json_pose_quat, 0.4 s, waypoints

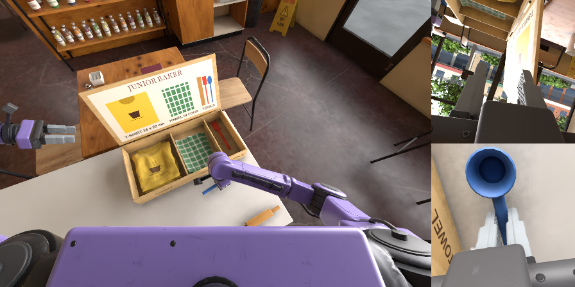R 334 -14 39, 1 0 -100, -84 -54 -1, 13. L 447 525 265, 31 -81 -49, 88 44 -17, 40. Base. Head 0 60. Camera 117 0 775, 50 0 -87, 0 -100 0
{"right": {"position": [0.334, -0.014, 0.039], "rotation": [0.002, -0.877, 0.480, -0.004], "gripper": 0.013}, "left": {"position": [0.447, 0.525, 0.265], "rotation": [0.383, 0.420, 0.756, -0.326], "gripper": 0.040}, "base": [0.000, 0.000, 0.000], "head": [-0.001, 1.052]}

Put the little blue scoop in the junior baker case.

{"right": {"position": [0.355, -0.031, 0.109], "rotation": [-0.001, -0.935, 0.356, -0.005], "gripper": 0.009}, "left": {"position": [0.446, 0.525, 0.265]}, "head": [-0.001, 1.049]}
